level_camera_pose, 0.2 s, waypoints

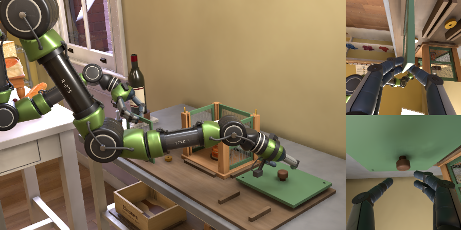R 299 592 1157, 51 66 56, -74 0 67, 43, tips 0 -31 145, 12 30 147, -12 30 147. L -158 524 1441, 46 64 -61, 79 0 61, 3, tips 0 12 146, 12 -7 147, -12 -8 147. Base. Camera 688, -2 34 94, 100 6 0
R575648539551566556426500567043t500500500i500500500m500500500 L460631610546564439579500561003t500500500i500500500m500500500 B500500500

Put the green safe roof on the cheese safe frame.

R575648539551566556426500567044t500499500 L460626610546564439579500561000t500474486i500515492m500520491
